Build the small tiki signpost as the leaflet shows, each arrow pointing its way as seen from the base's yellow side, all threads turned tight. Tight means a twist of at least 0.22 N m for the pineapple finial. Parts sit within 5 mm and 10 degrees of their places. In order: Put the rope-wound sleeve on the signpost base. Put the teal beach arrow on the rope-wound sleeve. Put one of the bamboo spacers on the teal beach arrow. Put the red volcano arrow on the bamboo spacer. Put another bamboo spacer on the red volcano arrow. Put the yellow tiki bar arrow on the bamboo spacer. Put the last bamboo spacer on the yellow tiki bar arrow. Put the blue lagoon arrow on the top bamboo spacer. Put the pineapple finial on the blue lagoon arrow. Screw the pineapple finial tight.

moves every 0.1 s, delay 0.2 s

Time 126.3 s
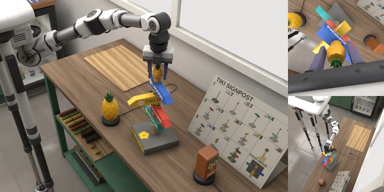C538 R517671507502600499600498494049e452640564

R500500500500489500500
hold
R500499500500500500460
R500500500500501500460
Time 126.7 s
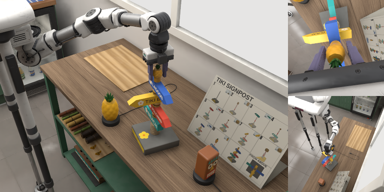C538 R517671507502600499591498541049e451639564

R500500500500501500460
R500500500500500500460
R501500501500500500490
R501500501500500500490
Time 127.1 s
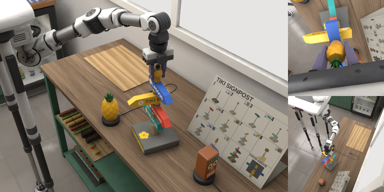C538 R517671507502600499591499541037e451639564

R501500501500503500490
R501500500500522500500
R501500500500543500500
R501500500500552500500
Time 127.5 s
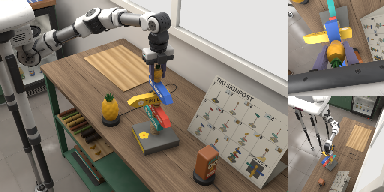C538 R517671507502600499594499535036e451639564

R500500501500554500500
R500500501501554500500
R500500501501554500500
R499500500500554500500
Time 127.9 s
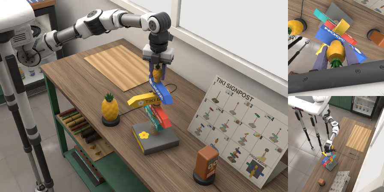C538 R517671507502600498591497460036e452641565

R499500501501553500500
R499500501501553500500
R499500501501554500500
R499500502501554500500
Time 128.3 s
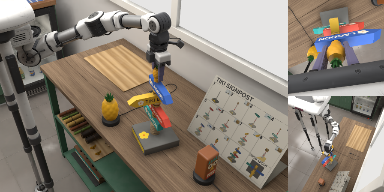C538 R517671506502600498534498406036e453643564

R499500502501554500500
R499500502501553500500
R499500502501553500500
R499500503501554499500
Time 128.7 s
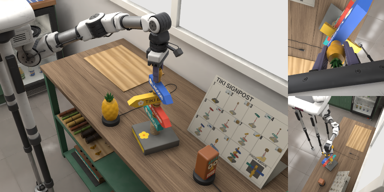C538 R517671506502600498454499411036e454644564

R499500503501554499500
R499500503501553499500
R500500503501553499500
R500500503501554499500
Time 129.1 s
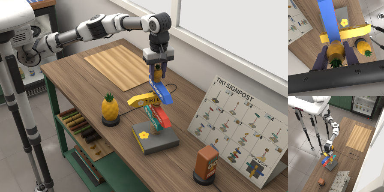C538 R517671506501600498407500462036e454646564

R501500503501554499500
R501500503500553499500
R501500503500553499500
R501500503500553499500
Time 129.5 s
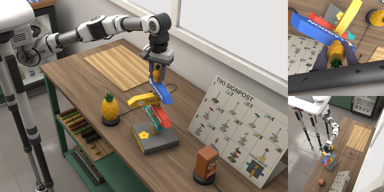C538 R517671506501600499414502550036e455647563

R501500503500553499500
R501500503500554499500
R502500502500554500500
R502500502500553500500
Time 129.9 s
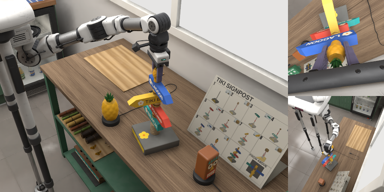C538 R517671506502600499477502597036e455647564

R502500502500549500500
R501499502500531500500
R501499501500511500500
hold
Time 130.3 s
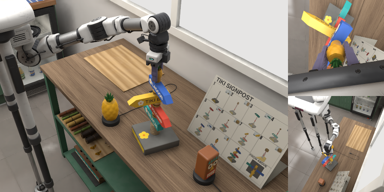C538 R517672506502600499549500587036e455648564

hold
R501499501500500500513
hold
hold
R501500500500499500500
